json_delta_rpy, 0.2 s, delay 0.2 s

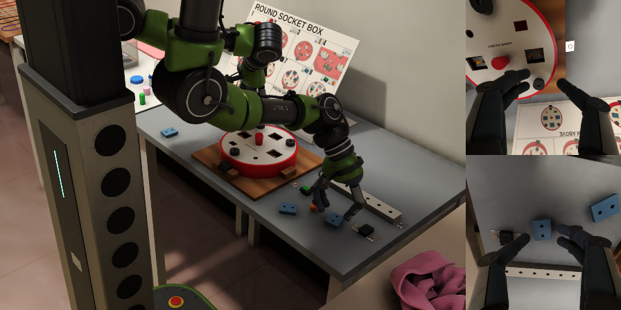R 322 -303 40, 0 3 -100, -25 97 3, 42, tips 0 -30 146, 12 29 147, -12 29 147. L 389 71 104, -1 -1 -100, 21 98 -1, 42, tips 0 30 145, 12 -29 147, -12 -29 147. Base. Camera -493 -922 836, 53 65 -55, 77 -63 1

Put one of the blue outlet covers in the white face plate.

{"left": {"position": {"x": -24.9, "y": 36.9, "z": -7.0}, "rotation": {"roll": -0.4, "pitch": -0.4, "yaw": 1.3}}}
